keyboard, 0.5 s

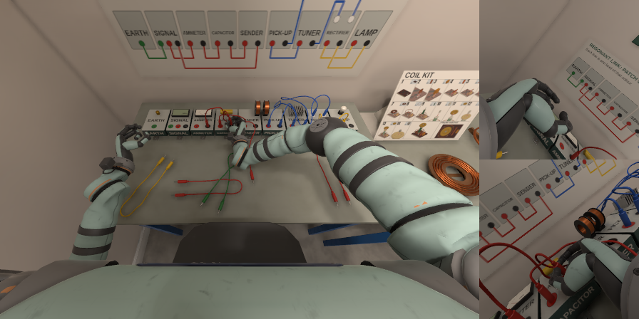R -46 503 489, -71 10 70, 70 -1 71, 0, tips 14 30 89, 16 47 91, 6 38 53. L -290 378 329, 65 0 76, 76 0 -65, 11, tips 15 -23 90, 14 -57 91, 5 -37 62. Base. Head 0 55. Camera 577, 0 86 50, 100 0 0

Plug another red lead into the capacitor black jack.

R> d5 f8 s1 k6 l6
